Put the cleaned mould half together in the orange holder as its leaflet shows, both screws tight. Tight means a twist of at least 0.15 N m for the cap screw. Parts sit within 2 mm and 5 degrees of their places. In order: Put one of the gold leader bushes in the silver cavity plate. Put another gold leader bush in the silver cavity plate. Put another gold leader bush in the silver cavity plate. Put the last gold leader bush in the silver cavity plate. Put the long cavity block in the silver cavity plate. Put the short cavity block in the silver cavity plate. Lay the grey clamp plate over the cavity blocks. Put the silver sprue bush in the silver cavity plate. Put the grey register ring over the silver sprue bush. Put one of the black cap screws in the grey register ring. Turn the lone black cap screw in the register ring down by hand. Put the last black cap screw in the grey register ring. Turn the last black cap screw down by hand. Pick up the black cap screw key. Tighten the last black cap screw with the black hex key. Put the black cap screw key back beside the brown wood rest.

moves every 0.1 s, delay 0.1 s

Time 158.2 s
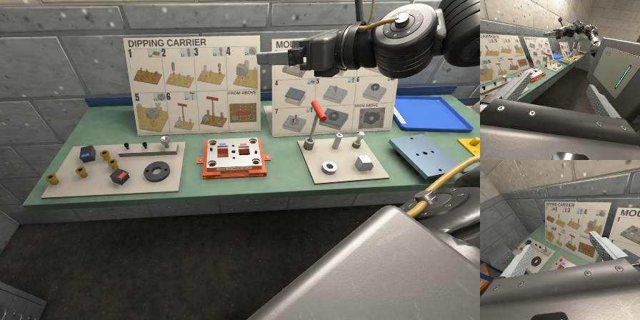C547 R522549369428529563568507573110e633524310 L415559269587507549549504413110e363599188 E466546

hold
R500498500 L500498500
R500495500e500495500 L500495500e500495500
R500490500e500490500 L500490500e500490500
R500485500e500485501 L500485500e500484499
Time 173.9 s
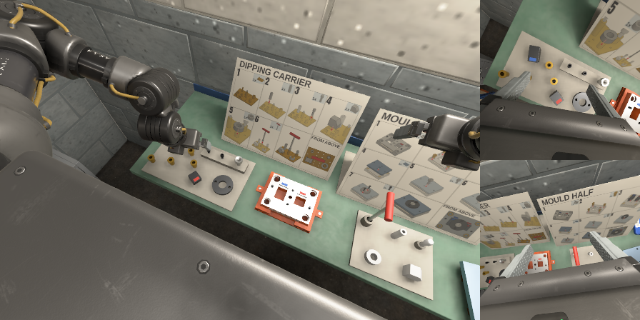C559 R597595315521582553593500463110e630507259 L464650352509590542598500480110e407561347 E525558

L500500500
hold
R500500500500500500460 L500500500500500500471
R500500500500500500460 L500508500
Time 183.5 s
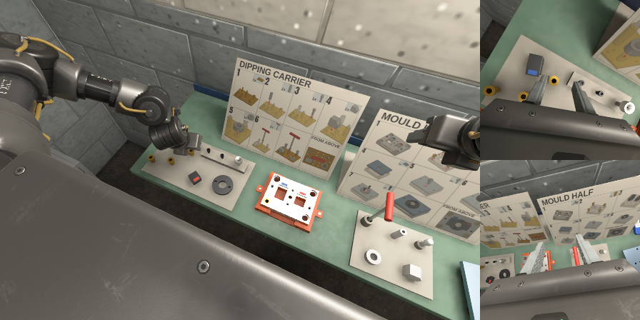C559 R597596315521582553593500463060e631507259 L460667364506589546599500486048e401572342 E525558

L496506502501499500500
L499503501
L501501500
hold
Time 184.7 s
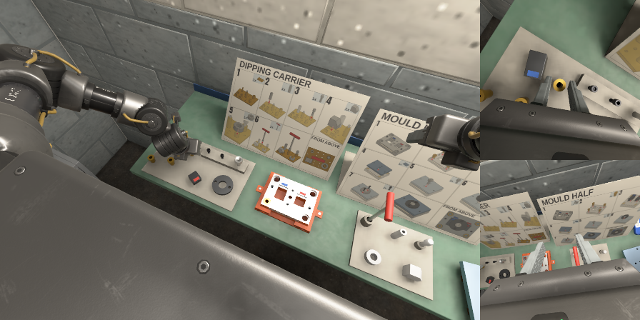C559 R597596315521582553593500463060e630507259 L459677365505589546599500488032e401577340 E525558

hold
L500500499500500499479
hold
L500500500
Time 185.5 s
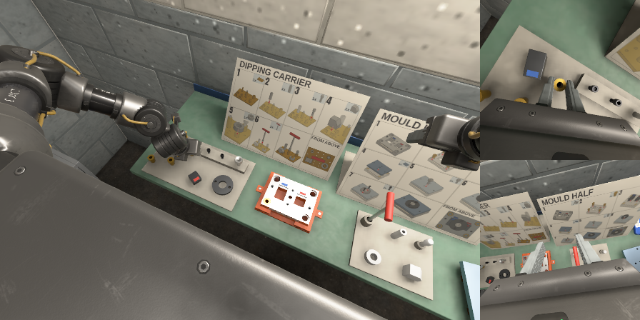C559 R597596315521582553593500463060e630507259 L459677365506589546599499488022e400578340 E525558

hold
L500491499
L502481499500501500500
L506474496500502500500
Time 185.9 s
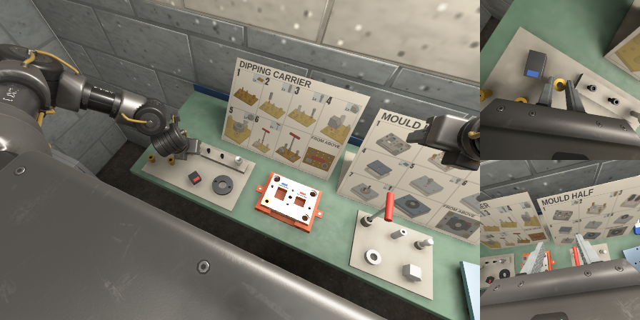C559 R597596315521582553593500463060e630507259 L459675365506589546599499488022e400577340 E525558

L511472492500504501500
L520472487500506501500
L528475483500509500500e522489514
L537482478500511500500
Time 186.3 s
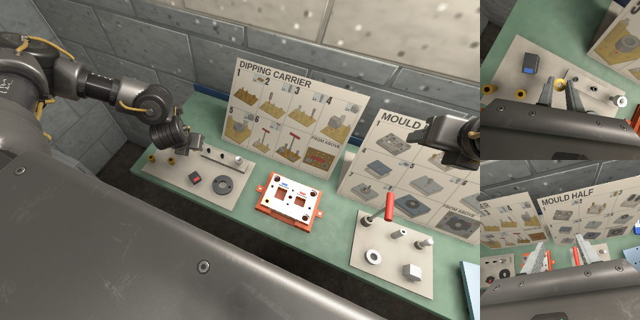C559 R597596315521582553593500463060e631507259 L465663361510589545598499481022e402572342 E525558

L544489473500514501500
L548496469500515501500
L549499468500516500500
L549500467500516500500
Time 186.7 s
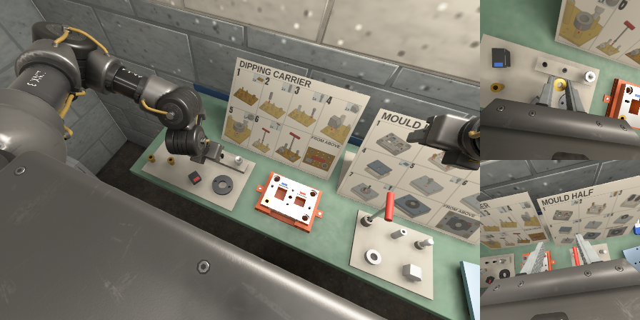C559 R597596315521582553593500463060e630507259 L483659349518588543592500461022e418572349 E525558

L549500467499516500500e556506508
L549500467499516500500e557504505
L548499469500516500500
L549499468500516500500
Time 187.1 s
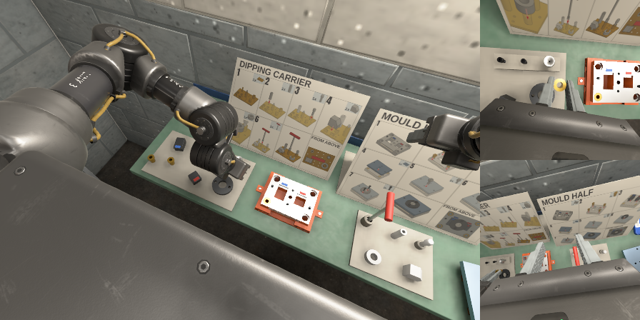C559 R597596315521582553593500463060e630507259 L504659336528589537580500440022e441575353 E525558

L549500467500516500500
L548500467500515499500
L548500467500516499500
L547500468500516500500e541503489
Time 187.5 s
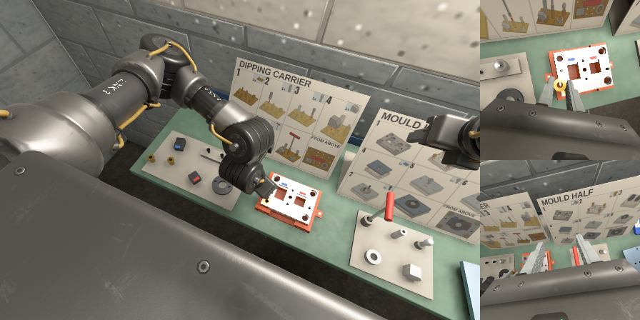C559 R597596315521582553593500463060e630507259 L525659322536589530564500423022e463578350 E525558

L547500468500516500500
L544502470500514499500
L538505473499512499500
L530509479499510500500
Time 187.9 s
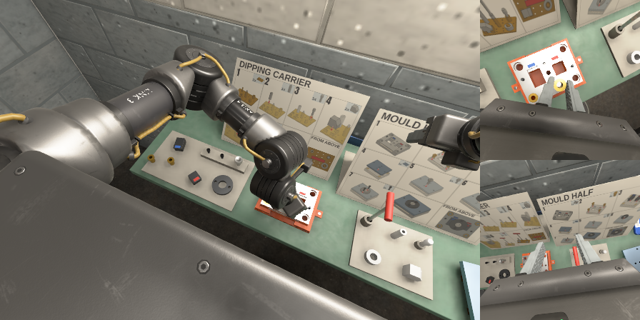C559 R597596315521582553593500463060e630507259 L544660309541589521546500411022e479581345 E525558

L522512484500508500500
L514515490500505499500
L508517494500503499500
L503515498
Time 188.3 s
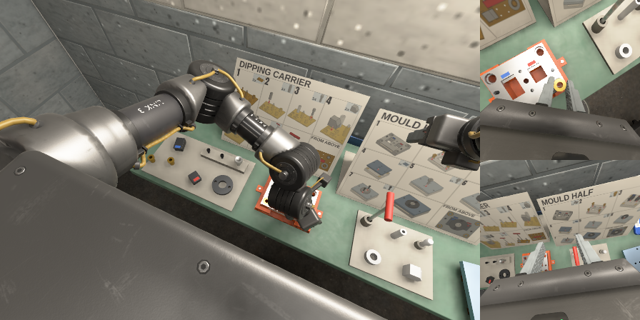C559 R597596315521582553593500463060e630507259 L553666303543589517537499407022e485586340 E525558

L500512500
L499507501
L499504500
hold
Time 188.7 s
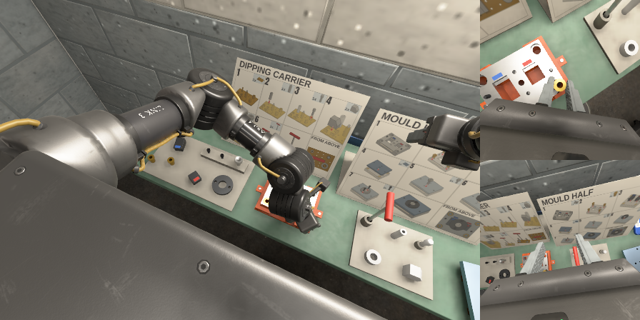C559 R597596315521582553593500463060e630507259 L554670303544589516536499407022e484590339 E525558

hold
hold
hold
hold
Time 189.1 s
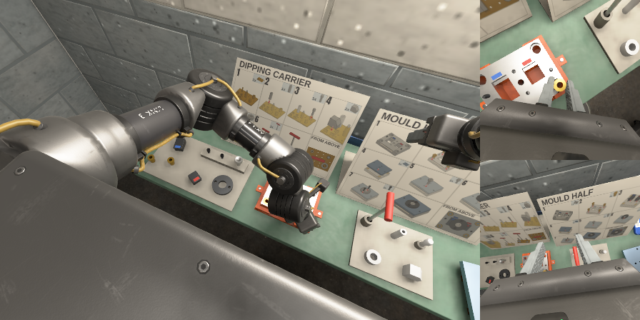C559 R597596315521582553593500463060e630507259 L554671302544589516536499407022e484590339 E525558

L500502500
L500505501
L500505501
L500504500
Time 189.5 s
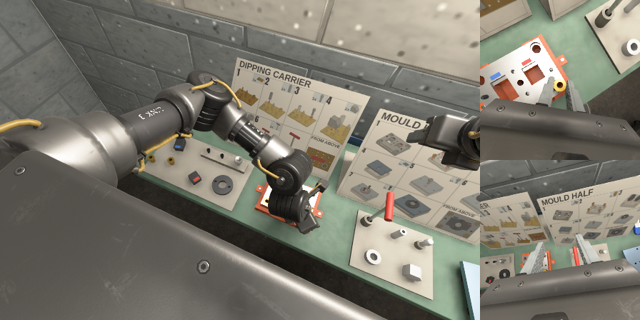C559 R597596315521582553593500463060e630507259 L554672303543589516536499407022e484591338 E525558

hold
L500501500
hold
hold
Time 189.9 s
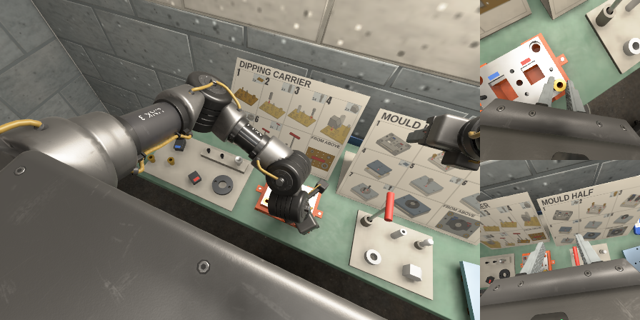C559 R597596315521582553593500463060e630507259 L554673303544589516536499407022e483591338 E525558

L500503500
L500505500500500500510
L500504500500500500508
hold
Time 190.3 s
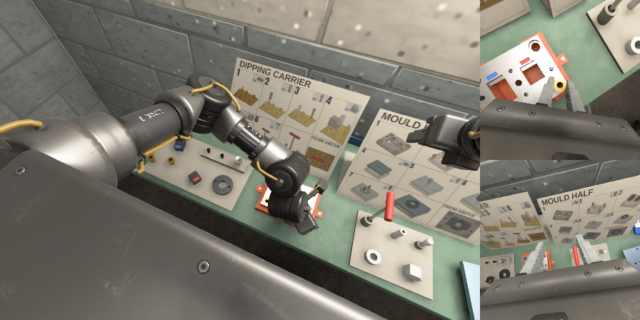C559 R597596315521582553593500463060e630507259 L554674303543589516536499407022e483592338 E525558

hold
hold
hold
L497492501
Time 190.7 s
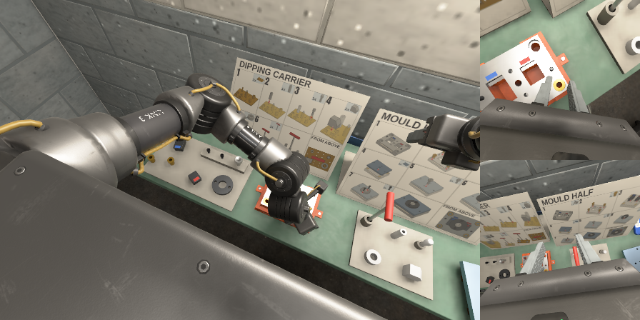C559 R597596315521582553593500463060e630507259 L554674303543589516536499407030e483592338 E525558

L494485503500498500500
L487481507500495500500
L478482511500493500503
L468484516500490500500e487486511
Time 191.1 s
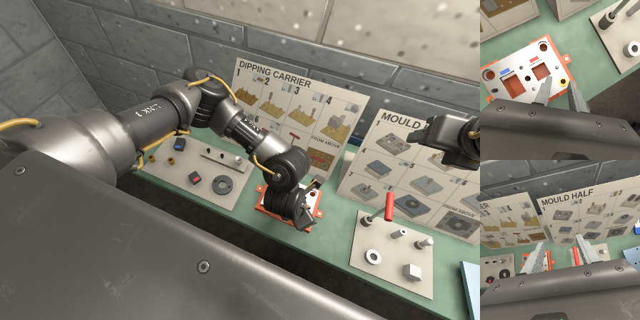C559 R597596315521582553593500463060e630507259 L550668305543588518540499409030e482590340 E525558

L459487520500487501500
L453493523500485501500
L449498525500483501503e472493513
L446500526500483501500e475484513
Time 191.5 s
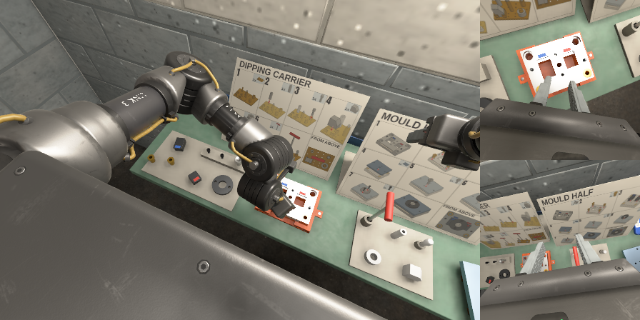C559 R597596315521582553593500463060e630507259 L532664313538589526557499418036e474585345 E525558

L446501526500483501500e475481512
L447501526500483500500
L447501526500482500504
L446501525500482501500
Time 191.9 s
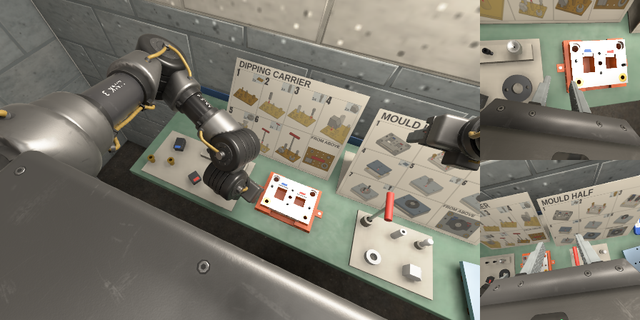C559 R597596315521582553593500463060e630507259 L509664324531589534576499435040e460579351 E525558

L446500525500483501500
L446500525500483501500
L447501525500483501504e443491498
L446500525500483501500e439490493
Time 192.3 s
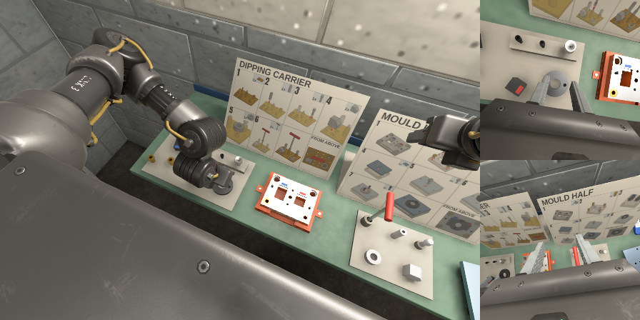C559 R597596315521582553593500463060e630507259 L487664335520589541590499456044e439577352 E525558

L446500525500483500500e434490486
L446500524500483500500e435490482
L446500524501483500504e439489478
L450502522500484500500e447490476
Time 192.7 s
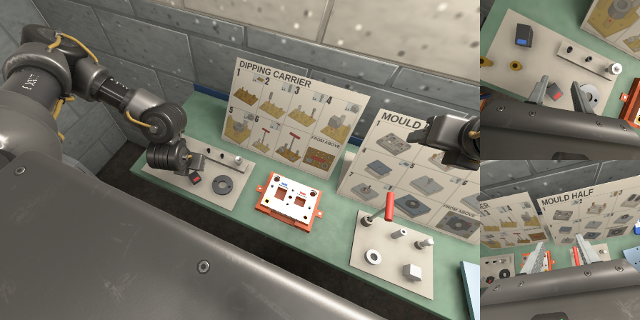C559 R597596315521582553593500463060e631507259 L464664345509589544598500480048e412573347 E525558

L455504520500486500500e456492476
L462507517500488500500e466494480
L471508513500491500500
L481509509500494500500
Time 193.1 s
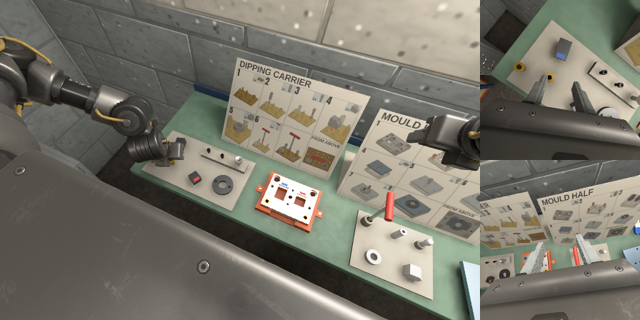C559 R597596315521582553593500463060e631507259 L446666353500589545600500500048e393569338 E525558

L489509505
L496506502501498500500
L499504500
L501502500500500500500
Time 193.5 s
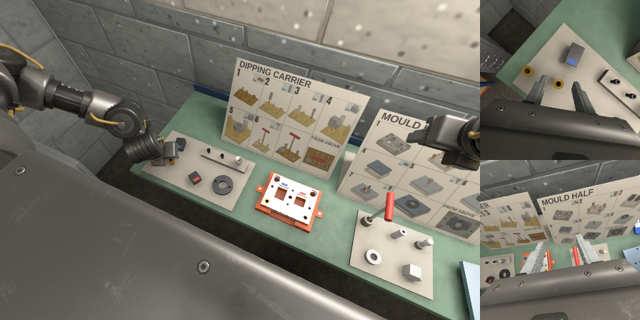C559 R597596315521582553593500463060e631507259 L442669355498589546600500505048e389570335 E525558

hold
hold
hold
L500508500500500500489
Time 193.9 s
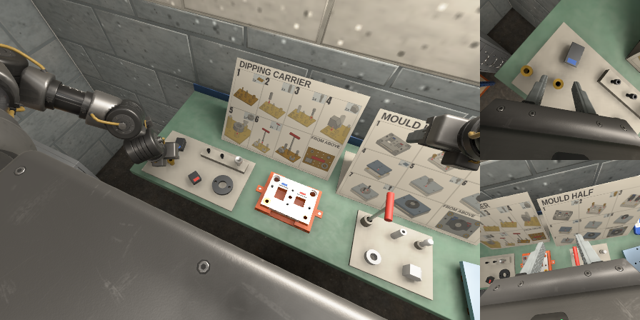C559 R597596315521582553593500463060e630507259 L442670355498589545600500505048e389570335 E525558

L500516500500500500483
L499518500
L499514500
L500508500
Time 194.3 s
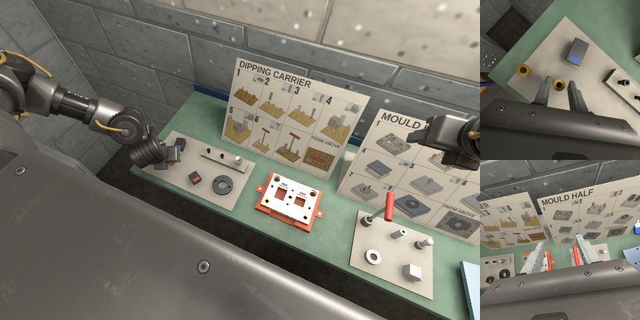C559 R597596315521582553593500463060e630507259 L441676355498589545600500505031e390573334 E525558

hold
hold
L500499499500500500479
hold
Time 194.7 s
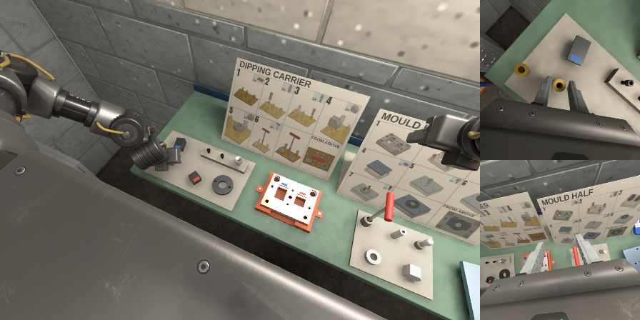C559 R597596315521582553593500463060e630507259 L442677355498589545600500505031e390574334 E525558

hold
hold
L500500500
hold
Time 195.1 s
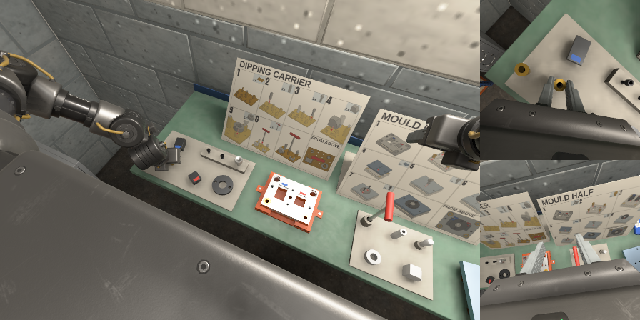C559 R597596315521582553593500463060e631507259 L442677355498589545600500505022e390574334 E525558

L500500500
hold
hold
L500492500
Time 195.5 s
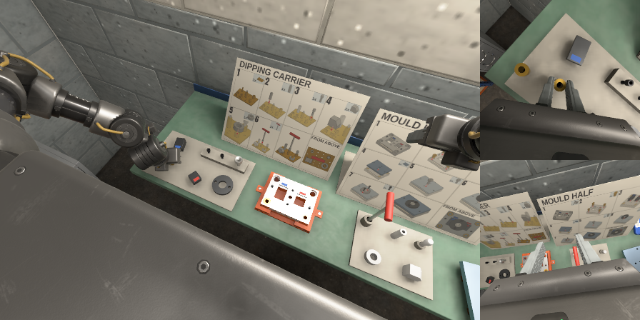C559 R597596315521582553593500463060e630507259 L442677355498589545600500505022e390574334 E525558

L501482500
L506475499500502500500
L512473497500503501500
L521473496500506501500
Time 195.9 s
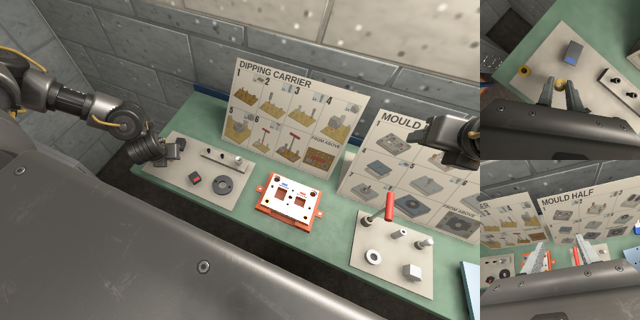C559 R597596315521582553593500463060e631507259 L443669355499589545600500503022e389571334 E525558

L530474495500508500500e527489520
L540481493500511500500
L548488492500513501500
L553495490500514501500
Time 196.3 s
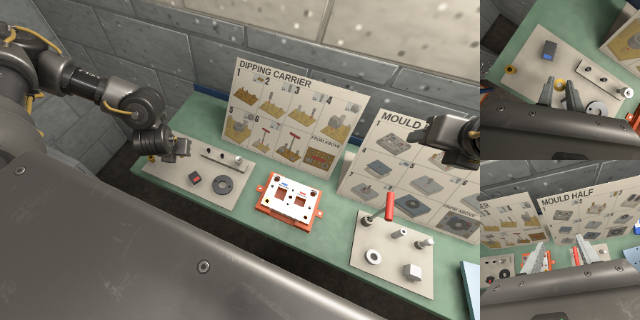C559 R597595315521582553593500463060e631507259 L457660352505589545599500489022e399567342 E525558

L555498489500515500500
L555499488500516500500
L554499488500515500500e549504513
L555500488500515499500e548502509
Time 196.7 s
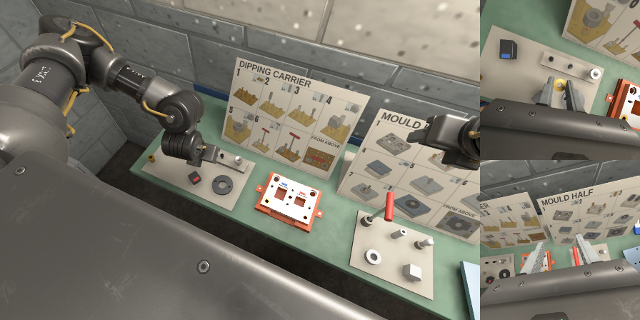C559 R597596315521582553593500463060e630507259 L480659348514589543595501467022e421570351 E525558

L556500488500516499500
L554500488500516500500
L554499488500515500500
L554500488500515500500
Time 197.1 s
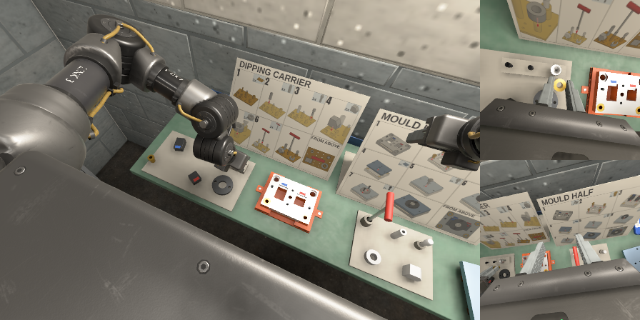C559 R597596315521582553593500463060e630507259 L504659343524589539585501447022e441572354 E525558

L552500488499515499500
L547503489499514499500e528503497
L541506491500512499500e526504496
L532510493500509500500e519509496
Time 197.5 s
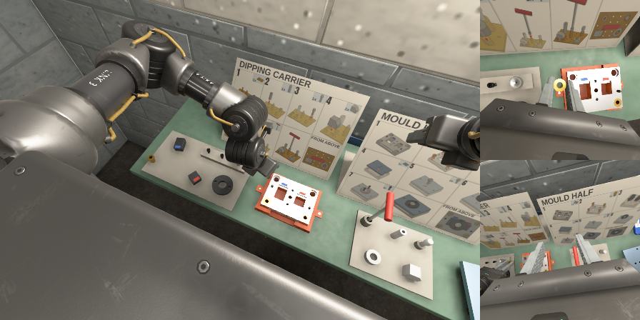C559 R597596315521582553593500463060e630507259 L525660338532589532572500430022e456573353 E525558

L524513495500507500500
L514515497
L507516498500502499500
L502514499
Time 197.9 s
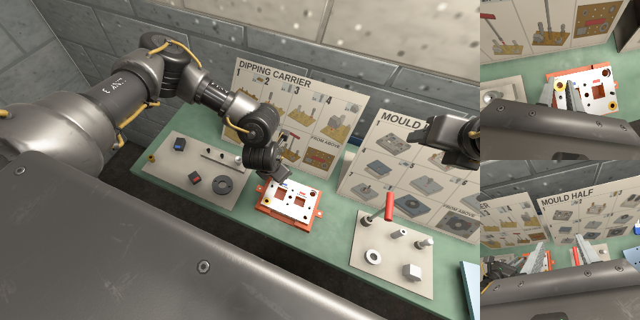C559 R597596315521582553593500463060e630507259 L534666336534589529566500424022e463578350 E525558

L500511500
L500506500
L500503499
L500501499
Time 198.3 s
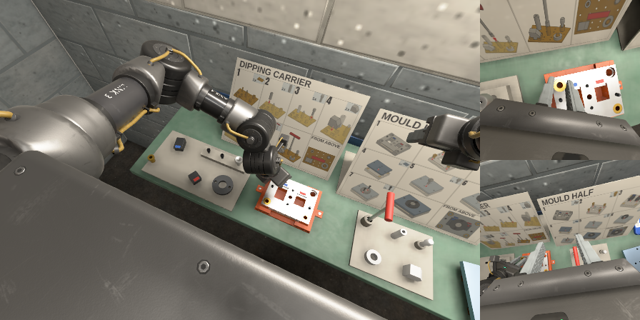C559 R597596315521582553593500463060e630507259 L535670336535589529565500424022e462582349 E525558

hold
hold
hold
hold
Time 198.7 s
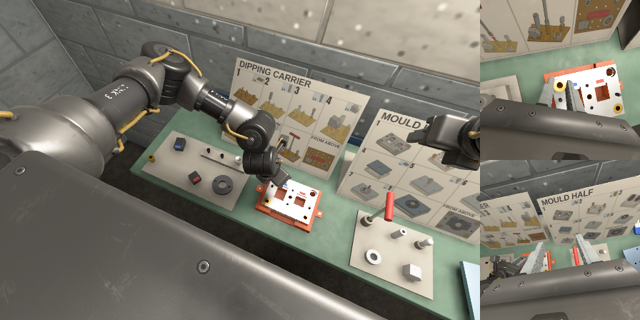C559 R597596315521582553593500463060e630507259 L534670336535589529565500424022e462582349 E525558

L500502500
L500505501
L500506501
L499504500
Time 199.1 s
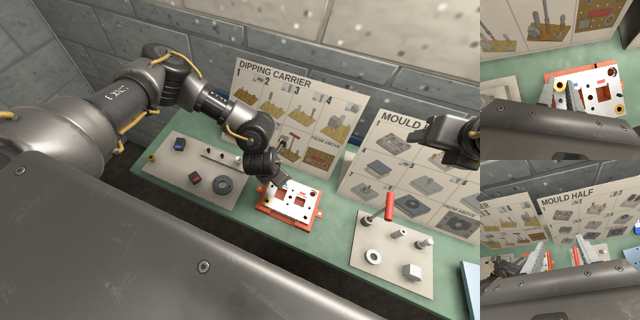C559 R597596315521582553593500463060e630507259 L534672336535589529565500424022e462583349 E525558

hold
L500501500
hold
hold
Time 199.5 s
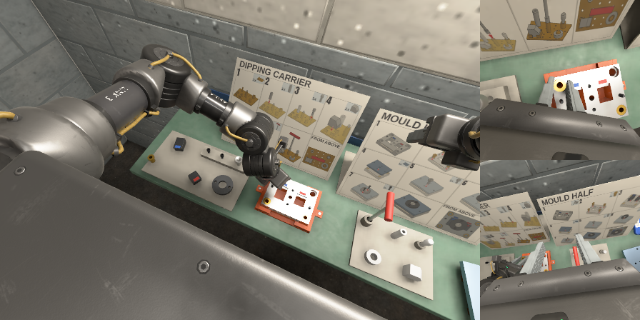C559 R597596315521582553593500463060e630507259 L534673336535589529565499424022e462583349 E525558

L500503500
L500506500500501500510
L500505500500501500507
hold
